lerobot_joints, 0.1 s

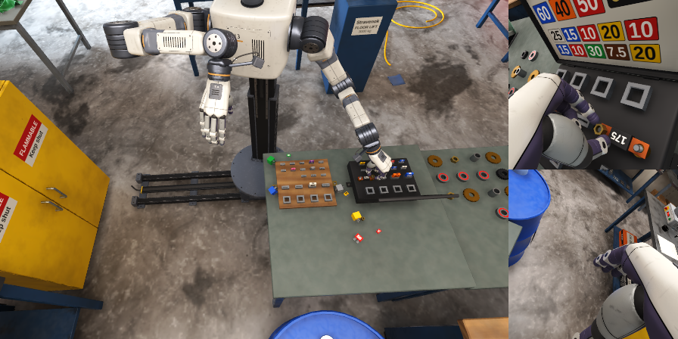R joints 113 18 -85 100 -103 94 -98, 520 19 1380, 0 0 -100, 100 0 0, 96, tips 15 -12 123, 21 106 124, 4 106 125, -13 107 122, -28 104 102. L joints -20 27 31 109 6 -76 49, 342 575 958, 0 0 -100, -43 -90 0, 7, tips 17 -31 124, 15 -62 125, 7 -44 68, -9 -40 59, -22 -40 54. Torso joints 892. Base. Camera 1008 240 2019, -48 -14 -86, -22 98 -4
{"right_j1.pos": 113.1, "right_j2.pos": 17.7, "right_j3.pos": -84.5, "right_j4.pos": 100.4, "right_j5.pos": -102.9, "right_j6.pos": 93.5, "right_j7.pos": -98.3, "right_grip.pos": 100, "right_thumb_x.pos": 15.0, "right_thumb_y.pos": -12.0, "right_thumb_z.pos": 123.1, "right_index_x.pos": 21.1, "right_index_y.pos": 105.6, "right_index_z.pos": 124.2, "right_middle_x.pos": 4.0, "right_middle_y.pos": 106.3, "right_middle_z.pos": 125.3, "right_ring_x.pos": -12.5, "right_ring_y.pos": 106.7, "right_ring_z.pos": 121.6, "right_little_x.pos": -28.1, "right_little_y.pos": 104.4, "right_little_z.pos": 102.2, "left_j1.pos": -20.0, "left_j2.pos": 26.6, "left_j3.pos": 30.5, "left_j4.pos": 109.2, "left_j5.pos": 5.9, "left_j6.pos": -76.5, "left_j7.pos": 48.6, "left_grip.pos": 8, "left_thumb_x.pos": 17.5, "left_thumb_y.pos": -30.5, "left_thumb_z.pos": 123.9, "left_index_x.pos": 15.4, "left_index_y.pos": -62.0, "left_index_z.pos": 124.6, "left_middle_x.pos": 6.9, "left_middle_y.pos": -43.6, "left_middle_z.pos": 67.6, "left_ring_x.pos": -9.5, "left_ring_y.pos": -40.3, "left_ring_z.pos": 59.4, "left_little_x.pos": -21.9, "left_little_y.pos": -40.0, "left_little_z.pos": 53.9, "t1.pos": 892.0, "forward.pos": 0.0, "left.pos": 0.0, "turn_left.pos": 0.0}

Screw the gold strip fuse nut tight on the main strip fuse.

{"right_j1.pos": 112.9, "right_j2.pos": 17.6, "right_j3.pos": -84.6, "right_j4.pos": 100.1, "right_j5.pos": -102.9, "right_j6.pos": 93.4, "right_j7.pos": -98.5, "right_grip.pos": 100, "right_thumb_x.pos": 14.9, "right_thumb_y.pos": -12.0, "right_thumb_z.pos": 123.1, "right_index_x.pos": 21.1, "right_index_y.pos": 105.6, "right_index_z.pos": 124.3, "right_middle_x.pos": 3.9, "right_middle_y.pos": 106.3, "right_middle_z.pos": 125.3, "right_ring_x.pos": -12.6, "right_ring_y.pos": 106.7, "right_ring_z.pos": 121.6, "right_little_x.pos": -28.1, "right_little_y.pos": 104.3, "right_little_z.pos": 102.2, "left_j1.pos": -9.8, "left_j2.pos": 21.5, "left_j3.pos": 28.6, "left_j4.pos": 106.1, "left_j5.pos": -9.2, "left_j6.pos": -90.3, "left_j7.pos": 63.0, "left_grip.pos": 6, "left_thumb_x.pos": 19.2, "left_thumb_y.pos": -31.9, "left_thumb_z.pos": 124.6, "left_index_x.pos": 15.0, "left_index_y.pos": -62.2, "left_index_z.pos": 124.5, "left_middle_x.pos": 6.8, "left_middle_y.pos": -43.7, "left_middle_z.pos": 67.9, "left_ring_x.pos": -9.5, "left_ring_y.pos": -40.1, "left_ring_z.pos": 61.1, "left_little_x.pos": -21.7, "left_little_y.pos": -40.0, "left_little_z.pos": 53.9, "t1.pos": 892.1, "forward.pos": 0.0, "left.pos": -0.1, "turn_left.pos": 0.0}
